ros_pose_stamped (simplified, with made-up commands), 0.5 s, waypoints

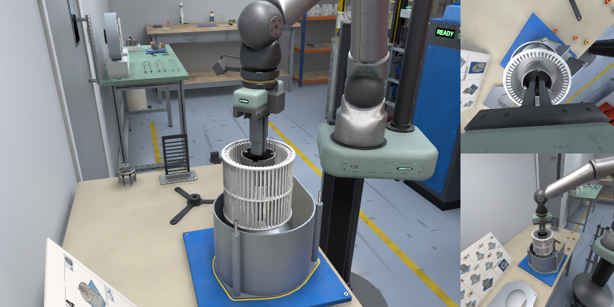R 476 -278 294, 0 0 -100, -91 41 0, 8. Base. Camera 1136 -239 586, -90 -13 -42, -13 99 -2
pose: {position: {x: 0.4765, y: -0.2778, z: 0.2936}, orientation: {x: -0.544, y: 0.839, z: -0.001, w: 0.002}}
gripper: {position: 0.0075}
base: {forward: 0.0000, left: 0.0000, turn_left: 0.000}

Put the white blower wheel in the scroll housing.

pose: {position: {x: 0.4761, y: -0.2778, z: 0.2271}, orientation: {x: -0.544, y: 0.839, z: 0.000, w: 0.000}}
gripper: {position: 0.0000}
